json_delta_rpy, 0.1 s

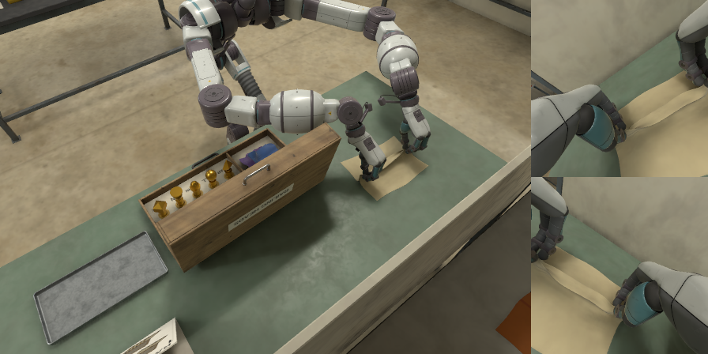R 976 -45 48, 1 0 -100, 100 -1 1, 0, tips 22 53 151, 30 69 154, 6 65 153. L 985 162 50, 0 0 -100, -100 2 0, 0, tips 23 -49 152, 30 -68 154, 6 -64 152. Base. Camera 1421 -769 1056, -51 33 -79, 58 81 -4

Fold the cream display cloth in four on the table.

{"right": {"position": {"x": -0.5, "y": 0.2, "z": -3.3}}, "left": {"position": {"x": 0.0, "y": 0.0, "z": -1.5}}}
